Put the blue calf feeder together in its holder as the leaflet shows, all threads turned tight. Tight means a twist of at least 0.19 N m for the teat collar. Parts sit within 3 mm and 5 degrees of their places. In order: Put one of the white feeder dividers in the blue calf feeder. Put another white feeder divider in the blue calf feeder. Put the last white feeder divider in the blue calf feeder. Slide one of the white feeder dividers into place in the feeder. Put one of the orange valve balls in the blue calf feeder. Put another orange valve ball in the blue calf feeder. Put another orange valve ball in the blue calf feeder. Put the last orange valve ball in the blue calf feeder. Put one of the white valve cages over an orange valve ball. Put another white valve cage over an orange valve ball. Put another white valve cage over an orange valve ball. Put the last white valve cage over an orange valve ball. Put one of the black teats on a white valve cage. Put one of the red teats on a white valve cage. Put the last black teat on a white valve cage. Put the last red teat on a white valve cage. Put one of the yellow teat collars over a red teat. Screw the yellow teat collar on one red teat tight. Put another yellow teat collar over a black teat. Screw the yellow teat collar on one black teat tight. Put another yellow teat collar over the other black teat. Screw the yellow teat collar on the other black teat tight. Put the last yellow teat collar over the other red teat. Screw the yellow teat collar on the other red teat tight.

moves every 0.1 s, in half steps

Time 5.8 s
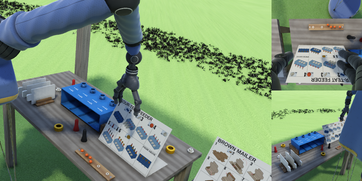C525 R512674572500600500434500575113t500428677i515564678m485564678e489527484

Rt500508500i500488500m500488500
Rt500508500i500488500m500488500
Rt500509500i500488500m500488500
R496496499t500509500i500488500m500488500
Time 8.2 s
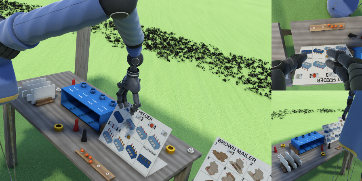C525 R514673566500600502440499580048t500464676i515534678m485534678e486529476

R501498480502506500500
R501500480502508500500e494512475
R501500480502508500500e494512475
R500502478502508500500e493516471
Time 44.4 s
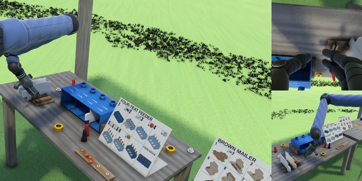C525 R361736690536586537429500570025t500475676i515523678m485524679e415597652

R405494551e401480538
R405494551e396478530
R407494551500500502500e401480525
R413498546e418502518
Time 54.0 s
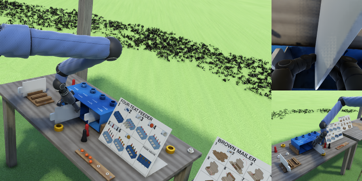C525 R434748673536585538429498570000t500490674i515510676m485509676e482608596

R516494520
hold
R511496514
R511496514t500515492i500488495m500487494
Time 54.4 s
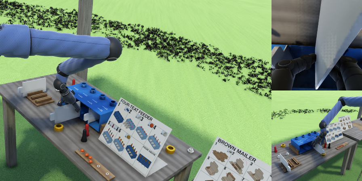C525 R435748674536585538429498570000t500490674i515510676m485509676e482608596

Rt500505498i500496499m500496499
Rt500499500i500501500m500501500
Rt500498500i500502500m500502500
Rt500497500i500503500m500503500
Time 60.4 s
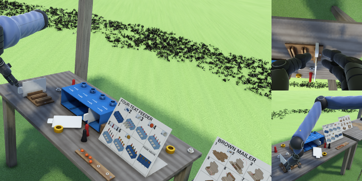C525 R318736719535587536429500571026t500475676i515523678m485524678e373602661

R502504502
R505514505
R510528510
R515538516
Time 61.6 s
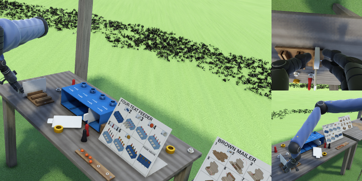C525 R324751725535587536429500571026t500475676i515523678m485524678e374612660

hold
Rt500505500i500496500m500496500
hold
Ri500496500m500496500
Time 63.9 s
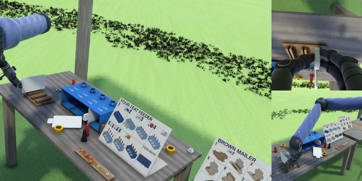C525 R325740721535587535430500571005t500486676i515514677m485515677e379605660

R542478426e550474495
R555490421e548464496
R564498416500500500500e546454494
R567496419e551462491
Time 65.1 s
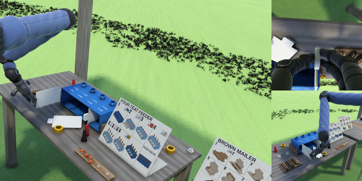C525 R366739670535585539429497570005t500486676i515514677m485515677e415593652

R559520431e549518479
R548528439e542526483
R531524458e528526485
R516520477502500498500e515522493
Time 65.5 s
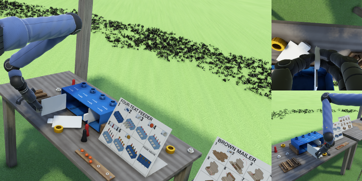C525 R378745657535585539429498570005t500486676i515514677m485515677e423598648

R505510491e508514497
R499500496e504502499
hold
R498496498
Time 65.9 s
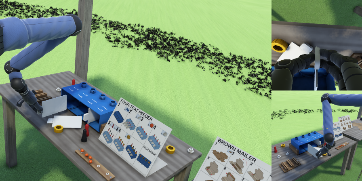C525 R379746656536585539429498570005t500486676i515514677m485515677e423599648

R498498498
R500500502
R503500508502502500500
R509502515502502502500
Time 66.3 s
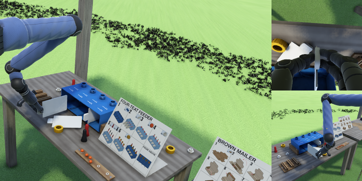C525 R379747657536585539429497570005t500486676i515514677m485515677e424599648

R514504520502502502500
R518504521
R518500523e547510476
R523496524e565520464
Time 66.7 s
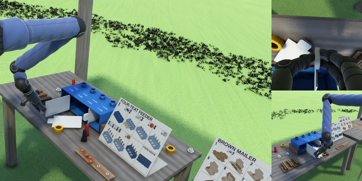C525 R383748661535585540430496571005t500486676i515514677m485515677e431600644

R527496526e559514465
R534496533e559506465
R538496542e573522451
R547496547e579528442
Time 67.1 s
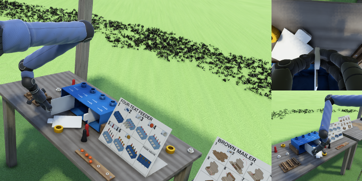C525 R391748670535585539430496571005t500486676i515514677m485515677e443603636

R551496550e578530438
R552496552e562516449
R552496552502500500500e554520450
R550494552e552526448
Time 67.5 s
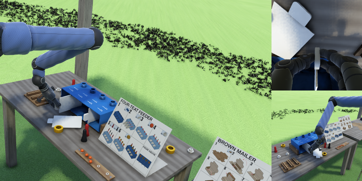C525 R403748681535585539430497571005t500486676i515514677m485515677e457608625

R551496550e541514458
R544496545e526496475
R537496538e518490485
R527496528
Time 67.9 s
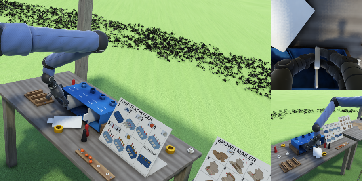C525 R413748692535585539430496571005t500486676i515514677m485515677e462608620

R520496521
R515494514
R510496508
R505496505t500524488i500480491m500480491
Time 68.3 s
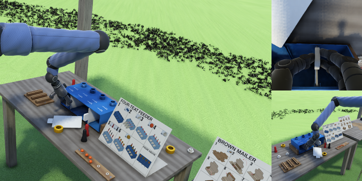C525 R417748695535585539430496571005t500486676i515514677m485515677e464608618

hold
R498496500
Rt500519491i500485493m500484493
Rt500507497i500495498m500495498
Rt500499500i500501500m500501500
Rt500498500i500502500m500502500
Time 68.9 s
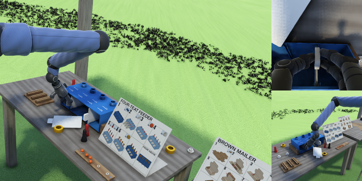C525 R418748696535585540430496571009t500485676i515516678m485516678e464608618

R498498498500500500500t500497500i500503500m500503500
Rt500496500i500504500m500504500
Rt500492500i500506500m500507500
R498496498m500505500
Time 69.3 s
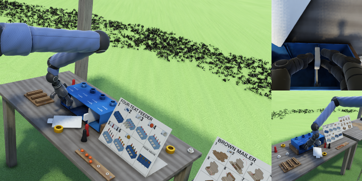C525 R418748696535585540430496571020t500478676i515521678m485522678e464608618

hold
Ri500502500
hold
hold
R491492493t500491500i500509500m500509500
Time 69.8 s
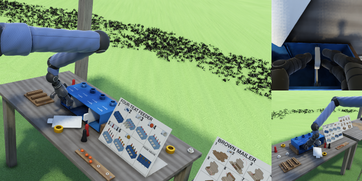C525 R418748696535585540430496571025t500475676i515523678m485524678e464608618

R483486485t500482500i500518500m500517500
R471476473t500475500i500525500m500524500
R463468464500502500500t500473500i500527500m500527500e493490507
R462464456498506502500t500473500i500528500m500528500e497482509
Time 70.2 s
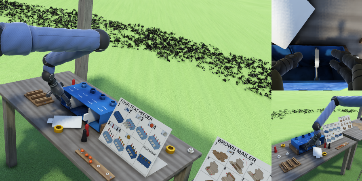C525 R412743689535585539430495572081t500447677i515551678m485551678e464606619

R469464453495510505500t500473500i500528500m500528500
R487470451492516510500i500521500m500521500
R504478455490522514500t500486500
R521486460491526516500
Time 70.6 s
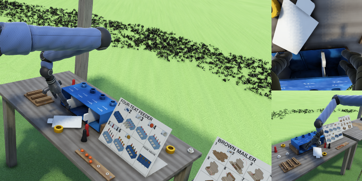C525 R410738679532590531441494580130t500423677i515575678m485575678e466603616

R528490463491528518500
R530492464489528520500t500501500
R529494467491528520500e544494448
R531498466493528519500t500501500
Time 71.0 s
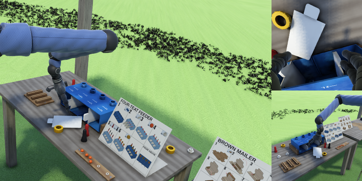C525 R416737672525595520458492590131t500422677i515576678m485576678e475602606

R531500466496526521500
R533508466496526523500
R533520466498526521500
R527538471499524518500
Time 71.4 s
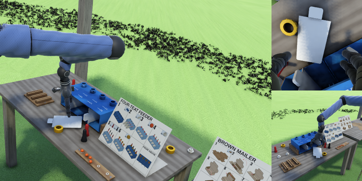C525 R423740665513598513479490597131t500422677i515576678m485576678e485605592

R520550476501518516500e522530452
R513548483500512510500e513526469
R507534491501506506500
R499516496500502502500
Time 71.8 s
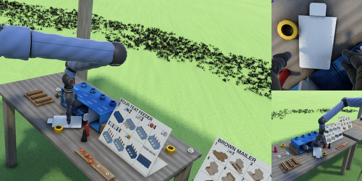C525 R427751661506599512490489599131t500422677i515576678m485576678e488610585

R500502498
hold
hold
R496506499
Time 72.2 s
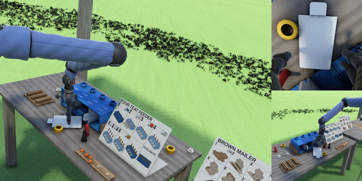C525 R427751661506599512490489599131t500422677i515576678m485576678e488610584

R494516499
R492530501
R490542502
R492542499
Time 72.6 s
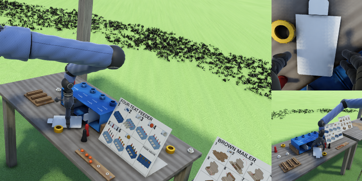C525 R426759662506599512490489599131t500422677i515576678m485576678e486615586

R494534499e491522508
R496520499502502498500e495510507
R498508498
R498502498500500500500
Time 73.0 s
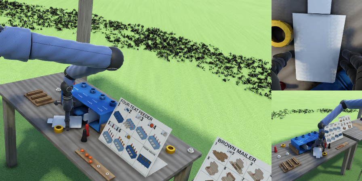C525 R425763662507599512490489599131t500422677i515576678m485576678e485618588

hold
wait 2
R498498498t500505500i500496500m500497500
Rm500496500
Rt500505500i500496500
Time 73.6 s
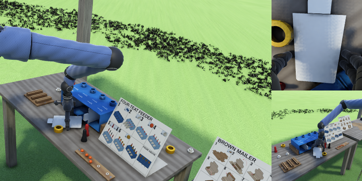C525 R426763662506599511490490599128t500423676i515574678m485574678e485618588

Rt500504500i500496500m500496500
Ri500495500m500496500
Rt500503500m500496500
Rt500504500i500495500m500496500
Rt500504500i500495500m500496500
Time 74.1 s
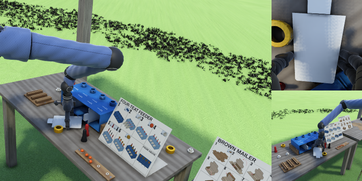C525 R425763662506599511490489599115t500429676i515567678m485567678e485618588

Rt500504500i500495500m500496500
Rt500499500i500501500m500495500
Rt500501501i500499500m500499500
Rt500505501i500496500m500498500
Rt500510502i500493501m500496501
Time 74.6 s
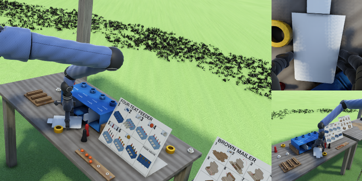C525 R425763662506599512490489599114t500429676i515566678m485566678e485618588

Rt500510501m500495501
Rt500511501i500492501m500493501
hold
Rt500509500m500493500
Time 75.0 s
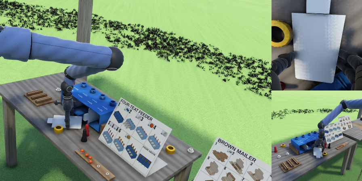C525 R425763662506599512490489599105t500435677i515563678m485563679e485618588

Rt500506500i500494500m500495500
Rt500505500i500494500m500495500
Rt500506500i500493500m500494500
R494500499t500507500i500493500m500493500
R488500500t500507500i500492500m500493500
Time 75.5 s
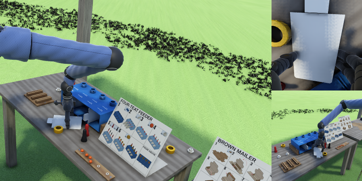C525 R425763662506599511490489599099t500438677i515560678m485560678e485618588

R481500505502498500500t500507500i500492500m500493500
R473500511502496500500t500508500m500493500
R464500516500492500500
R461500521498490502500
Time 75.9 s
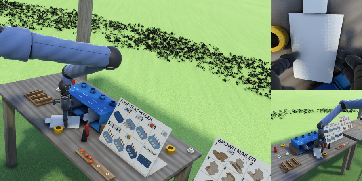C525 R421763664506599511487490599097t500438676i515557678m485558678e482619592

R457502522498486502500e479504532
R457502520498484502500e479500532
R454500514498480500500
R454502506498476500500
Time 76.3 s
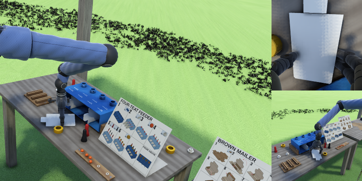C525 R412764668504600508475493597097t500438676i515557678m485558678e476619601

R453502498498472502500
R454502492498472502500
R453502488498472500500
R453502486496470501500
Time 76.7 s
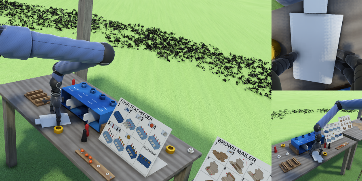C525 R402764667502600506455496589097t500438676i515557678m485558678e472619606

R453502486496468501500e482498523
R453502484496468501500e482498523
R456502483496472501500e481502522
R459500485498474500500e483502519
